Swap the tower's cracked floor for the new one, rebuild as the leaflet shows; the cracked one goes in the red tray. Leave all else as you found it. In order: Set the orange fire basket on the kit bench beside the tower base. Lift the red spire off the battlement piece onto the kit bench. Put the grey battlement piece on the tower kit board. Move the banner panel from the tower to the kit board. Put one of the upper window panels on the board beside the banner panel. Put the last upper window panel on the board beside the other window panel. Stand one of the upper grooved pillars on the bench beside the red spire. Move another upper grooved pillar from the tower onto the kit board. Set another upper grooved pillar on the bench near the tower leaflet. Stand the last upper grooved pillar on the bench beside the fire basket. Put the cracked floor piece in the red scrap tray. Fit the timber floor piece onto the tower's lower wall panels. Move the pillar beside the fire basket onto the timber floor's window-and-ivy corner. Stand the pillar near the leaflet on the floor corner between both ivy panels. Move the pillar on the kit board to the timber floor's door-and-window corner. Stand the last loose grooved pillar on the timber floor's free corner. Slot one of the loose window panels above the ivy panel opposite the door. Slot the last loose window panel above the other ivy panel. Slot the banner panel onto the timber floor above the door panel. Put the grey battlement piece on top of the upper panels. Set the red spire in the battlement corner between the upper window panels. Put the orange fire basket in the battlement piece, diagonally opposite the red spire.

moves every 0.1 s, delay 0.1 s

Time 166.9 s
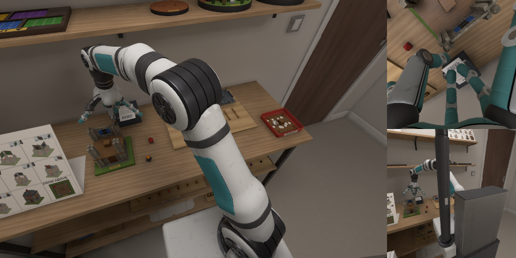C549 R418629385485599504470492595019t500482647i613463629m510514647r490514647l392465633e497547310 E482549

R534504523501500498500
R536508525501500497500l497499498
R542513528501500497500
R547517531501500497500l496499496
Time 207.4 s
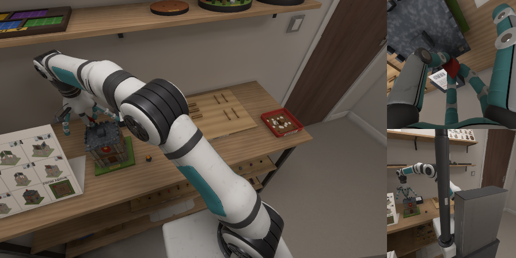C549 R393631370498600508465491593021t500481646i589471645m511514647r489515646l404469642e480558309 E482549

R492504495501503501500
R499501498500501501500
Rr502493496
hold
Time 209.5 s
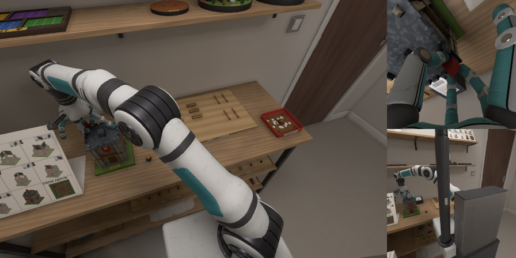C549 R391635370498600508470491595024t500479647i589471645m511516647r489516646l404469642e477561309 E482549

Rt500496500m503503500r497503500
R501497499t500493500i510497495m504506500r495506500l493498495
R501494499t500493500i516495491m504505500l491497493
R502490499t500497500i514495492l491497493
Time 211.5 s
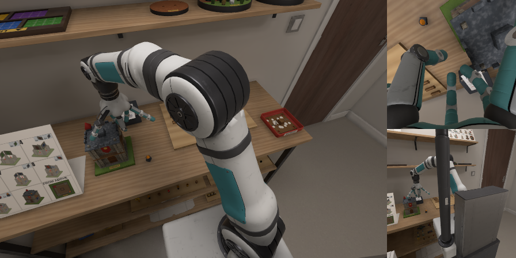C549 R435634365498600503454497589032t500476646i613464629m514519647r486520646l387463629e506538298 E482549

R529542482498494499500
R524546482499494499500
R518545485499495499500
R513541488499496499500
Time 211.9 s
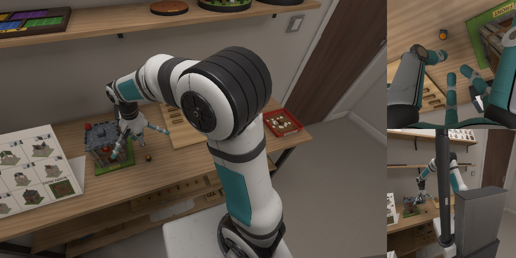C549 R445651359499600501447499585032t500476646i613464629m514519647r486520646l387463629e508537297 E482549

R508532492
R505521495500499500500
R503510498
hold
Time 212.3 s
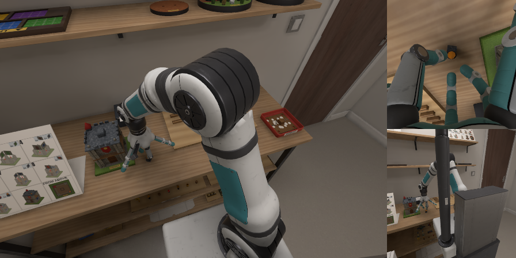C549 R447664356500600500444500583032t500476646i613464629m514519647r486520646l387463629e505539300 E482549

R501499499
R501499499
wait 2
R501505500
R501512500500501500500
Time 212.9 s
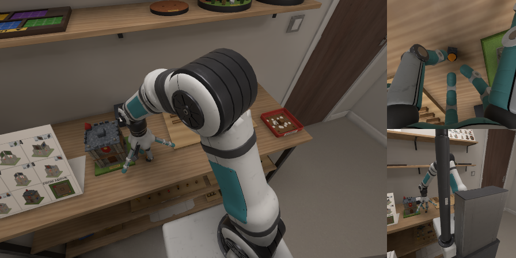C549 R447665356500600500444500583032t500476646i613464629m514519647r486520646l387463629e505539300 E482549

R501515499
R501514499500501500500t500501500m499498500r501499500
R501509499t500504500m497496500r503496500
R501505500
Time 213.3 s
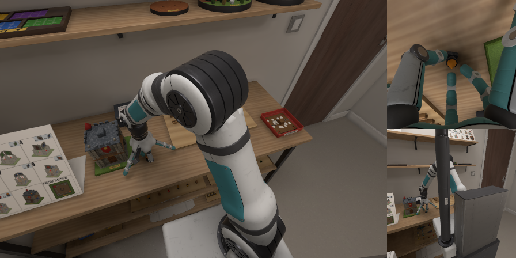C549 R447671356500600500445500584031t500476646i613464629m514519647r486519646l387463629e502541303 E482549

Rt500505500m497496500r503496500
R501500499t500504500m497496500r503496500
Rt500504500m497496500r503496500
Rt500505500m497495500r503496500
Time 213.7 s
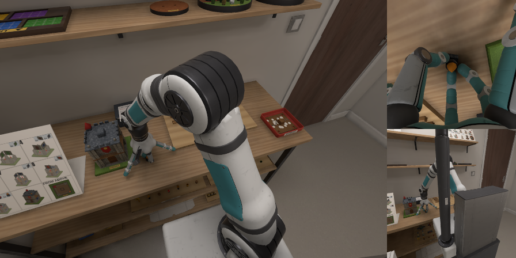C549 R447672356500600500445500584019t500482647i613464629m510514647r490514647l387463629e502541303 E482549

Rt500499500m499499499r503496500
Rt500501499m499498498r501499499
Rt500505497i499500501m497495497r502497498l501501501
Rt500509496i496501503m496494497r503496497l503502503
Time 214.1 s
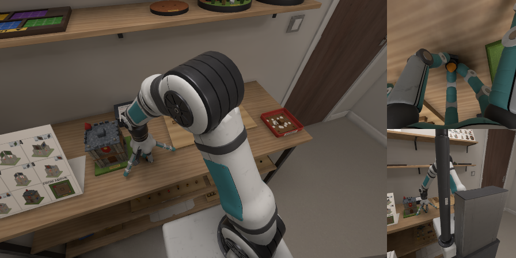C549 R447672356500600500445500584017t500482647i613464629m509513647r491512647l388463629e502541303 E482549

Rt500510495i493502506m495493496r504494496l507503506
hold
Rt500508496i494502505l506502505
Ri494502505l506502505
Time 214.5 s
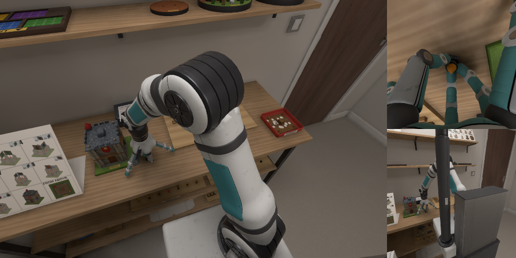C549 R447672356500600500445500584015t500484646i606466635m509512647r491512646l394466635e502541303 E482549

Ri494502505l506502504
R501498500i494502504m496493496l506502504
R501491500
R501483500i498500501l506502504
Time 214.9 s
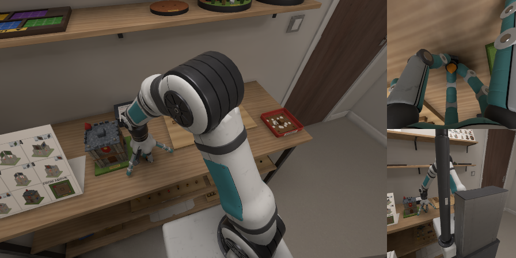C549 R447672356500600500445500584015t500484646i600468640m509512647r491512646l401468640e503541302 E482549

R500474500500497500500i496501502l506502504
R498466501500493500500
R494455502500488500500
R491448503500485500500i496502502
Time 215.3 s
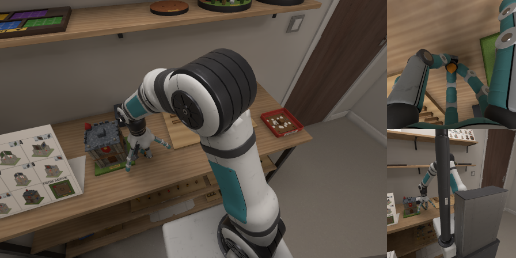C549 R446659356500600500440500580015t500484646i596469642m509512647r491512646l406470644e507537298 E482549

R486447502500484500500i496501502l500500499
R481451500500483500500
R474457499500483500500i496501502l500500499
R470465498499484500500l503501501
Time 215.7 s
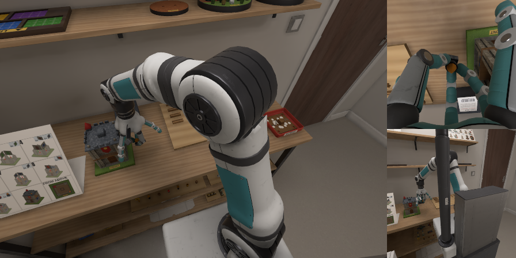C549 R439638357500600500422500562015t500484646i592470644m509512647r491512646l407470643e509536294 E482549

R469476497499485500500
R470486496500487500500
R475495495500492500500
R481501495500496500500
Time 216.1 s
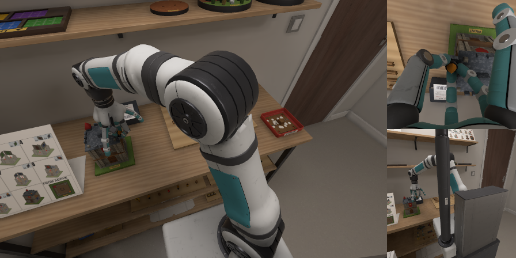C549 R425629356501600500411501545015t500484646i590471645m509512647r491512646l410471644e502539296 E482549

R491502497500498501500
R498500498
hold
hold
